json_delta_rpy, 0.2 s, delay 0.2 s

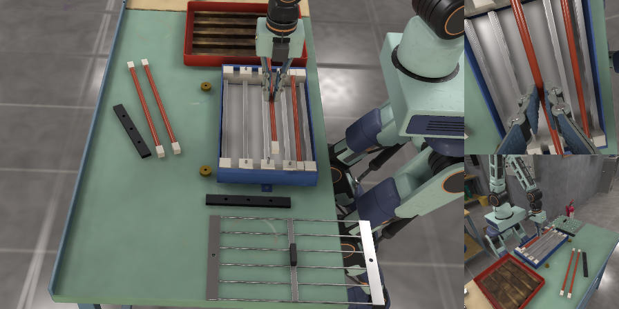R 370 47 101, 1 0 -100, -100 -3 -1, 10. Base. Camera 476 982 941, -2 -66 -75, -100 -2 4

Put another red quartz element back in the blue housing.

{"arm": {"position": {"x": -0.6, "y": 0.4, "z": -10.3}, "grip": 0.00}}
